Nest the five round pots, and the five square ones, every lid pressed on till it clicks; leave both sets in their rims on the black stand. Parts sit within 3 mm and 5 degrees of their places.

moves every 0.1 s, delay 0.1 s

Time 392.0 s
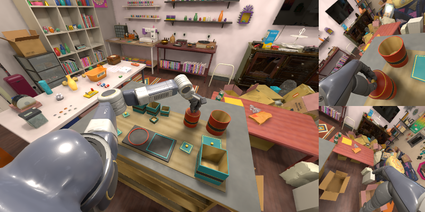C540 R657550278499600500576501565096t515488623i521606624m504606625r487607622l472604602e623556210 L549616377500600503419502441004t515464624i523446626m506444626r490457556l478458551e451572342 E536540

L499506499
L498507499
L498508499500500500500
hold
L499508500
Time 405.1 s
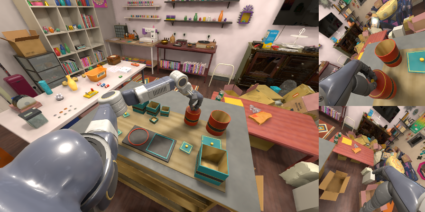C540 R657550278499600500576500565096t515488623i521606624m504606625r487607622l472604602e623556210 L549612379502600503407503464002t515462624i524447625m505443626r490457556l478458551e451574342 E536540

hold
L500504501500508499500e503502500
L500507503500514499500
L499507502500510499500
L499505500
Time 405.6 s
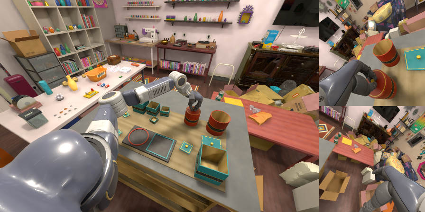C540 R657551278499600500576501565096t515488623i521606624m504606625r487607622l472604602e623557210 L549615380503600503403504476002t515462624i524447625m505443626r490457556l478458551e452576341 E536540

L499505499
L499506499
L499507499
L499508499
L499509499
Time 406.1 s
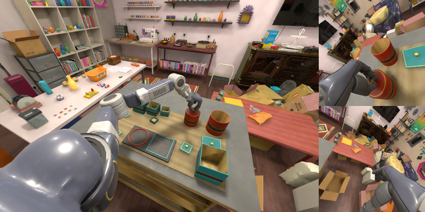C540 R657551278500600500576500565096t515488623i521606624m504606625r487607622l472604602e624557211 L549617381504600503403505477002t515462624i524447625m505443626r490457556l478458551e452578341 E536540

hold
hold
L499511499
L499513499
L499515499
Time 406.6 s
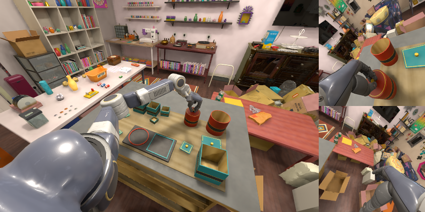C540 R658551278499600500576500565096t515488623i521606624m504606625r487607622l472604602e624557211 L550617381505600503403505477002t515462624i524447625m505443626r490457556l478458551e453578342 E536540

hold
hold
hold
L499518499
L499520499
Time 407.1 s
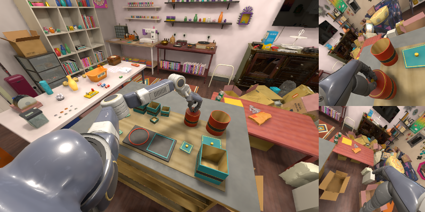C540 R658551278499600500576500565096t515488623i521606624m504606625r487607622l472604602e624557212 L550617381505600503403505477002t515462624i524447625m505443626r490457556l478458551e453578342 E536540

L499521499
L499522500
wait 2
L499525500
L499527499
L499528499
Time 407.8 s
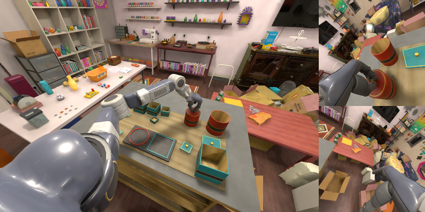C539 R658551278500600500576500565096t515488623i521606624m504606625r487607622l472604602e624557212 L550617382505600504403506477002t515462623i524447625m505442626r490457556l478458551e454579343 E536540

L499529500
hold
hold
L499513500e499501500
L499498500e500493502
L500491500
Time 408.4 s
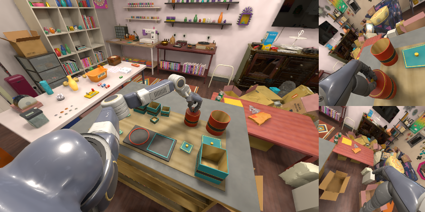C540 R658551278500600500576500565096t515488623i521606624m504606625r487607622l472604602e624557212 L550616381504600503403504477002t515462623i524447625m505442626r490457556l478458551e453577343 E536540

L499488498
L497487496
L497490497
hold
hold
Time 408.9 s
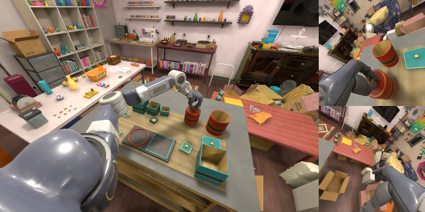C540 R657550278500600500576500565096t515488623i521606624m504606625r487607622l472604602e624557210 L549612380504600503403505477002t515462624i524447625m505443626r490457556l478458551e452575342 E536540

hold
hold
hold
hold
hold
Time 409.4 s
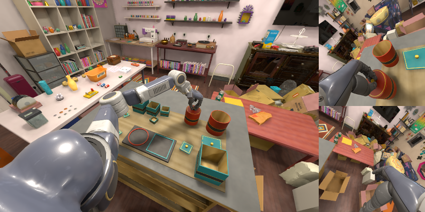C540 R657551278499600500576500565096t515488623i521606624m504606625r487607622l472604602e623557210 L549612380504600503403504477002t515462624i524447625m505443626r490457556l478458551e452575342 E536540

hold
hold
hold
hold
L499499499500501500500
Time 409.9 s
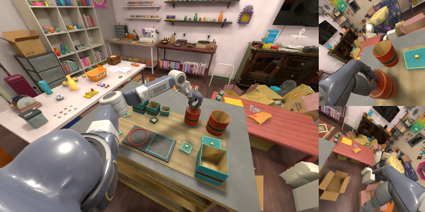C540 R657551278499600500576501565096t515488623i521606624m504606625r487607622l472604602e623557210 L549613380504600503403504477002t515462624i524447625m505443626r490457556l478458551e452575342 E536540

L500502501500508500500
L501506502500513499500
L500507501500510499500
L499506500
L499505499t501486495i498505498m501509497
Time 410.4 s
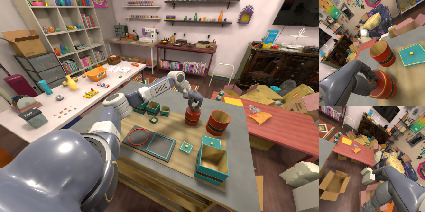C540 R657551278499600500576501565096t515488623i521606624m504606625r487607622l472604602e623557210 L550616381505600502401505490002t515462624i524447625m505443626r490457556l478458551e455578341 E536540

L499506499
L499506499
L498508499
hold
hold
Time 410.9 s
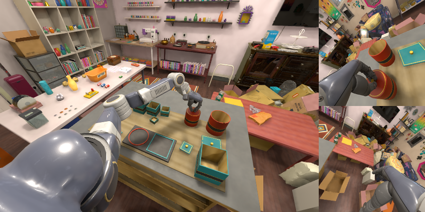C540 R657551278499600500576500565096t515488623i521606624m504606625r487607622l472604602e624557211 L550617382506600503401506490002t515462624i524447625m507442626r490457556l478458551e455579342 E536540

L499511500
L499513500
L498514499
L498515500
hold
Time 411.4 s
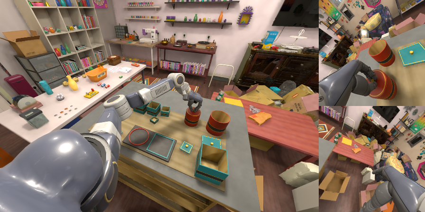C540 R658551278499600500576500565096t515488623i521606624m504606625r487607622l472604602e624557212 L550617382506600503401506490002t515462624i524447625m507442626r490457556l478458551e456579342 E536540

hold
L499518500
L499520500
L498521500e499505499
L498522500e499506499
hold
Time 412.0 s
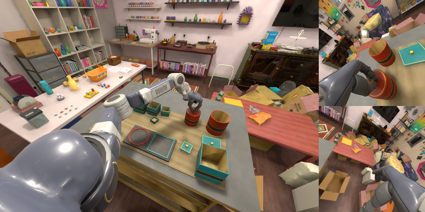C539 R658550278500600500576500565096t515488623i521606624m504606625r487607622l472604602e624557212 L551617383506600504401506490002t515462623i524447625m507442626r490457556l478458551e456578343 E536540

hold
L498525500
L498527500
L498528500
L499529500t501487496i498506498m499510496
L499529500498500502500
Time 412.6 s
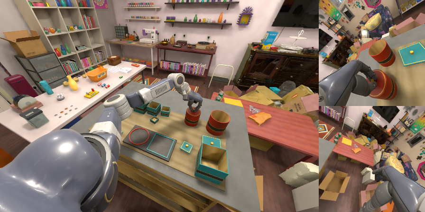C539 R658550278500600500576500565096t515488623i521606624m504606625r487607622l472604602e625557213 L551617383506600504401507490002t515462623i524447625m506442626r490457556l478458551e457579343 E536540

hold
hold
L498512500
L498498500
L499491500
L498487499
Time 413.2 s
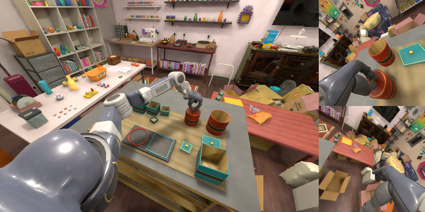C540 R658551278499600500576501565096t515488623i521606624m504606625r487607622l472604602e623556210 L550615381504600502401504490002t515462624i524447625m506443626r490457556l478458551e455577341 E536540

L497487497
L497491497
hold
L500499500
hold
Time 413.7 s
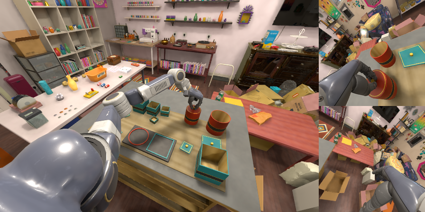C540 R657550278499600500576500565096t515488623i521606624m504606625r487607622l472604602e623556210 L550612381505600502401505490002t515462624i524447625m506443626r490457556l478458551e455576342 E536540

hold
hold
hold
hold
hold
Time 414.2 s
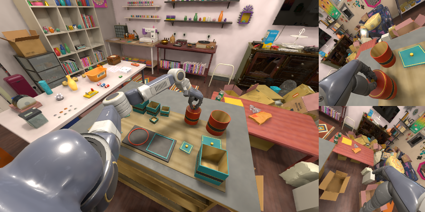C540 R657550278499600500576500565096t515488623i521606624m504606625r487607622l472604602e623556210 L550612381505600502401505490002t515462624i524447625m506443626r490457556l478458551e455576342 E536540

L500503501501507499500e505500500
L500507501502514499500
L499508500502510499500
L499506499
L499505499
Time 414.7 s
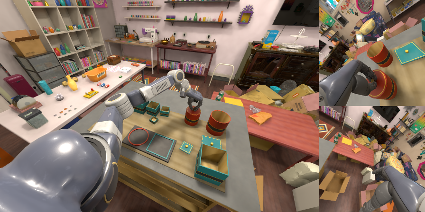C540 R657551278499600500576501565096t515488623i521606624m504606625r487607622l472604602e623557210 L550615382506600504400506503002t515462624i524447625m506443626r490457556l478458551e457578341 E536540

L499505499500500500500
L499506499
L499508500
hold
L499508500
